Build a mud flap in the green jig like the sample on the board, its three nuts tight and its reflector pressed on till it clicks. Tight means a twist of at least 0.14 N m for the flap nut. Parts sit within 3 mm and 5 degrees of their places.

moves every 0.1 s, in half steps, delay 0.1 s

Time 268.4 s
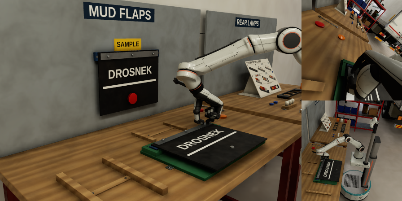C513 R570604566499600499584501554003t524548655i525583657m510563597r486559584l468559576e640501526

R502498501504394501500t500502500r500499502
R504498499502398501500
R504498499502400501500r500499501l500499501
R504498501502400501500
R504498501502406501500l501499501
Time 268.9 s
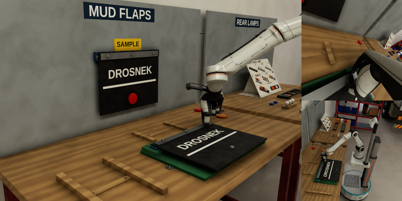C513 R569604566500600499502501600003t525549655i525584657m510562598r486558587l469558578e661484520

R502498501500410502500
R502498501500416502500t499502499
R502498501501438504500
R504496501499472504500
R502496501
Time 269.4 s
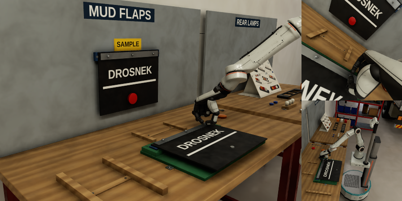C513 R569604566501600500432500573002t524550655i525584657m510562598r486558588l469557579e675477523

hold
Ri500499500m499499505r500499504l500499504
R502500501500502500500t501500500i500495500m499499507r500499506l501499505
R502500501500506500500i501495500
R502498500500510500500t500499500i501494499
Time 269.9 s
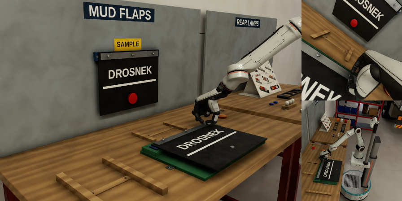C513 R569604566500600500430500572001t524550654i525582657m509561602r486557592l469556583e676477523

R502498500500516500500i500497499l500500501
R502500500500520500500t500504499i500496498m500501500r500500499l500500499
R504500499500524500500m500501497r500501497l500500497
R504498499500534500500m500500496r500500496
R504500499500546500500m500500496r500501496l501501497
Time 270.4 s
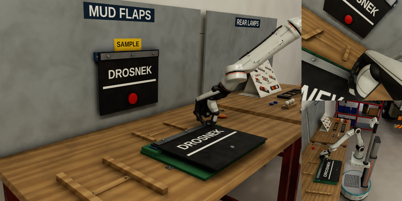C513 R569604566499600500442500582000t524550654i526579657m509562603r486557592l470556583e674478522

R502500500500564500500m500500497
R502500500500584498500r500501498
R502502500500596498500
R501502498500600498500t502505498m500500499l500500499
R501502498498600499500t502506497i501497498m500500498r499500498l500500498
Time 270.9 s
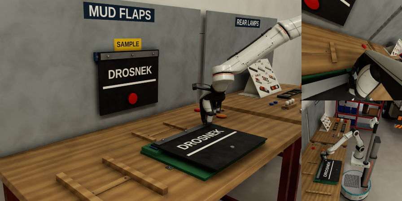C513 R570604566499600500505500600000t523550655i526578657m509562599r486558588l470557580e661484520

R500502500498602499500t502507497i501495498
R500502500498606499500t502507497m500500497r500501497l500501498
R500502500498610499500
R500502500496610499500t502508497i501493497m500501497r500501498l501501498
R500502502496610499500
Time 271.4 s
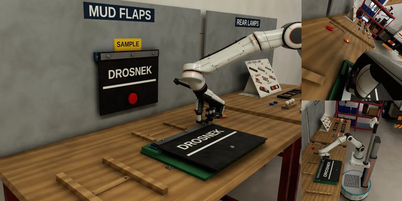C513 R570604565499600501586500552000t524550654i526578657m509562596r486559585l469558577e640501526

R500502502496610501500t502509496i501492496m500501498r499501498l500500498
R500502502496610501500
R501502504497608503500t502511495i502491495m500500498r500501497l500501498
R501502506497600503500
R501502506497596503500i502490495m500500497r500501497l501501498
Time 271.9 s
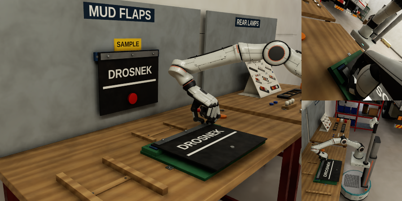C513 R569604564500600501589500454000t524551654i526579657m509563593r486560582l469558575e632516540

R501502506497574503500
R501502506497536503500
R503502505
hold
hold
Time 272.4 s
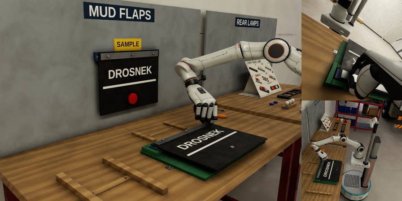C513 R569604564501600500554499416000t524551654i526579657m509563590r486561580l469559573e637514546

R502498500500500500500
hold
hold
hold
R505500503501484504500t501507497i501494497
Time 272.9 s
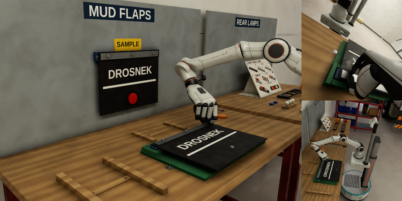C513 R569604564501600500554499416000t524551655i526579657m509563590r486561580l469559573e637514546

R505502505501466504500t500501500i500499500
R505502505500448502500t500499500i500501500
R505502505502430500500t500498500i500502500
R505502503501412498500t500497500i500502500
R504500499501398498500i500502500
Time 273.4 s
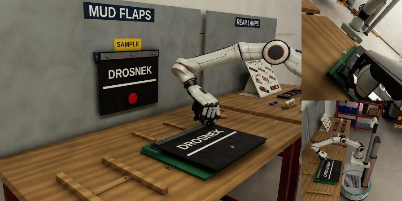C513 R569604565498600499585501448001t524550655i526581658m509563590r486561580l469559573e634515543

R504498499503392497500t501500500
R504496499504388499500t500501500m500500501r501500501l499500501
R504498499504388499500i499502500m500499502r501499502l500499502
R504498501504388499500m500499505r501498503l500498503
R502496501504390499500r500499503l501499503
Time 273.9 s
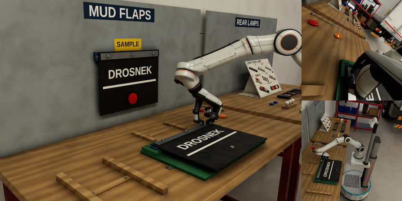C513 R570604565499600499589502545003t524549655i525583657m509563591r487560582l469558574e637505529

R502496501504392499500r499500502
R504498501504394501500r499500501l501500501
R504498499502398501500
R504498499502398501500
R502498501502400501500t500502499
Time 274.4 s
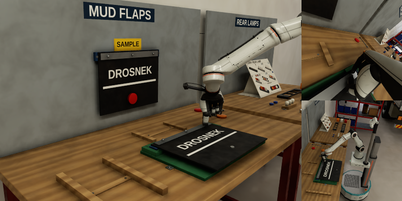C513 R569604566500600499502501600004t524548655i525584658m509562595r486559584l469557577e660484521

R504498501502406501500
R504498501501410504500
R504498501501414504500
R502498501500438502500t499502500
R502496500499472502500i500500499
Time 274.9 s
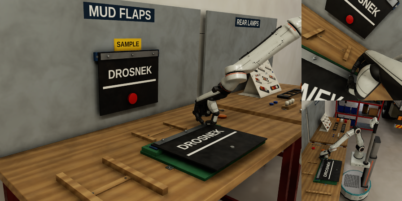C513 R569605567501600500434500575003t524549654i525584658m509562595r486559584l469557577e674478522

hold
R502498501
Ri500499500m500500504r500499504l501499503
R502498501500504500500t501500500i501495500m499500511r500498510l501498508
R502498501500506500500
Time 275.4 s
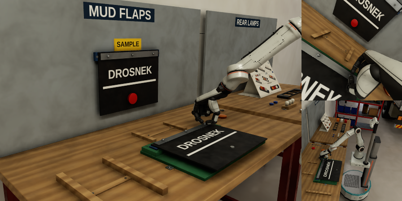C513 R569604566500600500430500571001t524550654i525584657m509562597r486558587l470557579e676477523

R502500500500510500500t500499500i500495500m500500506
R502500500500516500500i500495500
R502498500500522502500i500499499
R502498500500524500500t501504499i501497498m500500498r500500498l500500499
R504500499500534500500m500500496r500500496l500501497
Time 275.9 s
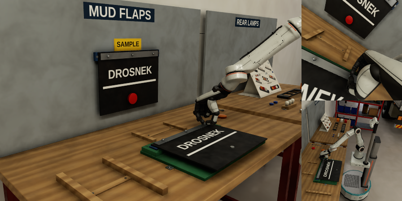C513 R569604566499600500441500581000t524549654i526579657m509562605r486557594l470555585e674477522

R504500499500546500500t501505499i500497499m500500496r500500496
R502500500500564500500m500500496r500501496l500501497
R502500500500582498500
R502500500500594498500m500500498l501500498
R502502500500600498500
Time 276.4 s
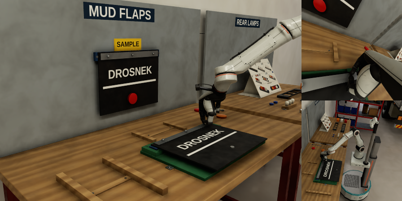C513 R570604566499600500495500600000t524550655i526578657m509562600r486558589l469557580e665481520

R502502500498602499500
R502502500498604499500t501505497i501497498m500500498r499501498l500500499
R502502500498606499500
R500502500496606499500t502508497i501495498m500500497r500501497l500501498
R500502500496608499500i501494498l500501498
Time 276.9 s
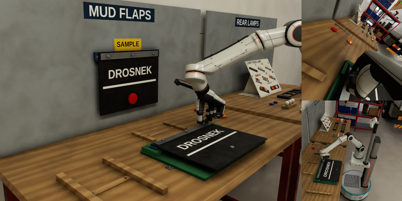C513 R570604565499600501585501553000t524550654i526579657m509562597r486559586l470557578e640501525

R500502502496612499500t502508497i501493497m500501497r500501498l500501498
R500502502496614501500t502509496r499501498l500500498
R501504504496610501500i501492496m500501498r499501498
R501504504496606501500
R501504504497600503500t502511495i502491495m500500498r500501498l501501498
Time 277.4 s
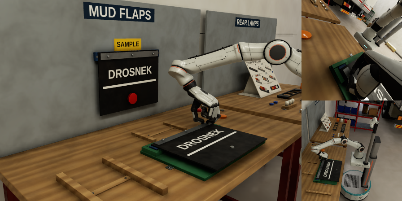C513 R569604564500600501593500462000t524551655i526579657m509563594r485560583l469558576e632515537

R501502506497596503500
R501502506497572503500i502489494m500501497r500501497l500501498
R503502505497536503500
hold
hold
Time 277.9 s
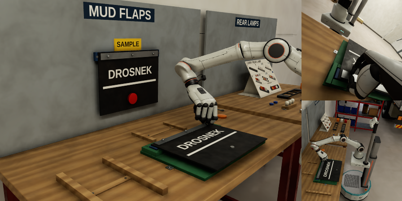C513 R569604564501600500554500416000t524551654i526579657m509564590r486561580l469559573e637514546

R502498500500500500500
hold
hold
hold
R505500503499484502500t502510495i502491495m500500499r500501499l500500499
R505502505499466502500t501504498i501496498
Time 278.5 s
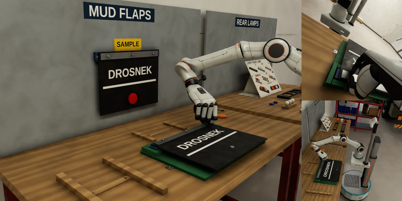C513 R569604564501600500554500416000t524551655i526579657m509564590r486561580l469559573e637514546

R505502505500446502500t500499500i500501500m500500501r500499500l500500501
R505502503502430501500m500500501r500499501l500500501
R505502503502412500500t500497500i500502500
R504500501503400497500t500497500i500502500
R504498499503390497500t500499500l501500500
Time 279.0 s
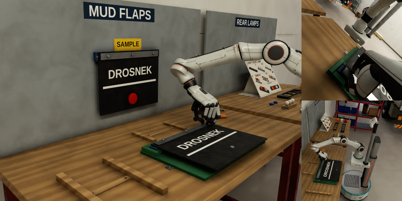C513 R569604565498600499589501455001t524550654i526581657m509564590r486560581l468559573e633516541

R504498499504388499500
R504498501504388499500i499502500m500499501r500500501l501499501
R504496501504388499500m500499504r500499503l501499502
R504496501504388499500t500501500i499503500m500499503
R504496499504392499500l501500502
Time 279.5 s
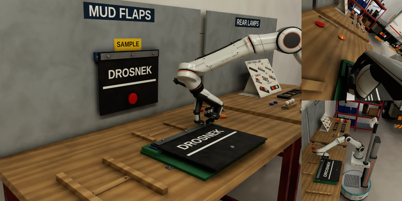C513 R570605566499600499578502562004t524548655i525584657m509563593r486560583l469558575e644497524

R502498500504396499500i500501500
R502498500502398501500t500502500i500499500
R504498501502398501500
R504498501502402501500
R502498501503404503500
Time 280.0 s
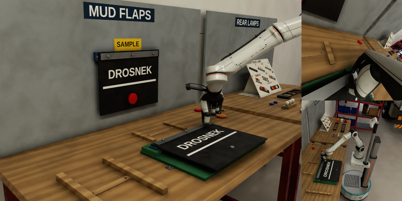C513 R569605566501600499503501600004t524548655i525584657m509563594r486559584l469558576e660484521

R502498501501408504500t499502499
R504498501500414502500
R504498501500438502500
R502498501499472504500
hold
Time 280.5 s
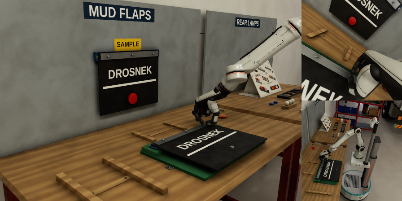C513 R570605566501600500432500573003t524550654i525584657m509563594r486559584l469558576e675477523

hold
hold
hold
hold
R502498501500504500500t501500500i501496500m499499512r500498510l501497509
R502498501500508500500i501495500
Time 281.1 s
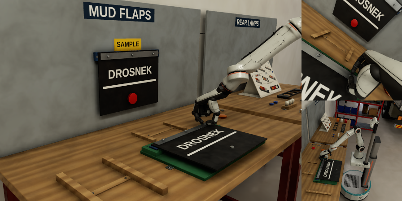C513 R569605566499600500430500571002t523550654i525584657m509563594r486559584l469558576e676477523

R502498500500514500500t501499500i501494500
R502498500500518500500i500494500
R502498500500522500500t501502500i500498499
R504500499500526500500t500505498i500497497m500500498r500500498l501501498
R504500499500538500500m500500496r500500496l501501497
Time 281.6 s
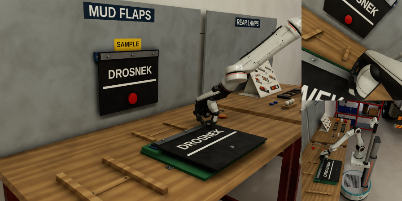C513 R569604567499600500442500582000t524549655i526579657m509562605r486557594l470555585e674478522

R502500500500552498500t501506498i501496498m500500496r500500496l501501496
R502500500500572498500t501505499m500500496r500501497
R502500500500588498500r500501498l500501498
R501500498500596498500m500500498
R501500498498600499500
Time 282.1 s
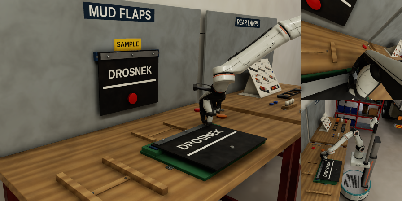C513 R570604566499600500503500600000t523549655i527578657m509562599r486558589l470557580e663482520

R502502500498602499500t502506497i500496498m500500498r500500498l500500498
R500502500498606499500
R500502500498608499500t503508497i501494498m500500497r500501497l500500498
R500502500498608499500
R500502500496610499500t502509496i501493496m500501497r499501497l501501498
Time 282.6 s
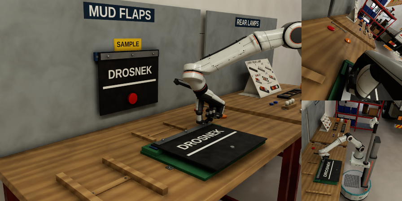C513 R570604565499600501584501553000t523550655i526579657m509562596r486559586l469557578e642498524

R500502502496610501500
R500504502496610501500
R500504502496608501500t504510495i502491495m500500498r500501498l500501498
R501502504496604501500
R501502504497598503500t504511495i502490495m500501497r500501497l500501498
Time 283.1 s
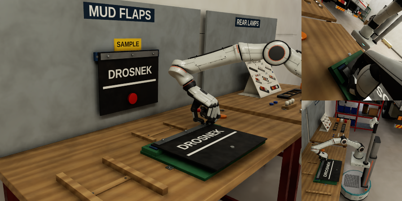C513 R569604564500600501590500456000t522550654i526579657m509563593r486560583l469558575e632516538

R501502506497592503500
R501502506497558503500
R501502506497524505500m500500498r500501499l501500499
R503502503499504504500
hold
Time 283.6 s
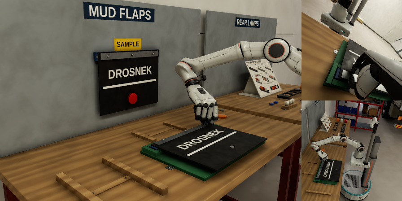C513 R569604564500600500553500415000t523550654i526579656m509564590r486561580l469559573e637514546

R502498500500500500500
hold
hold
hold
R503500503499482502500i501491496l500500499
R503502505500464502500t502505498i501496498
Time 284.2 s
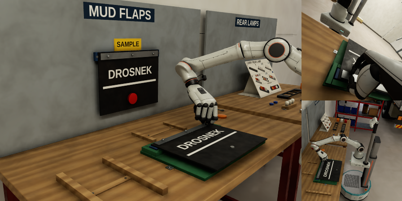C513 R569604564500600500555500416000t523550655i526579656m509564589r486561580l469559573e636514546

R503502505502446501500t500499500i501500500l500500501
R505502503502430500500i500501500l500500501
R505502503501414498500t500497500i500502500
R502502501501400498500t500497500
R504498499502390500500t500499500i500501500l501500500
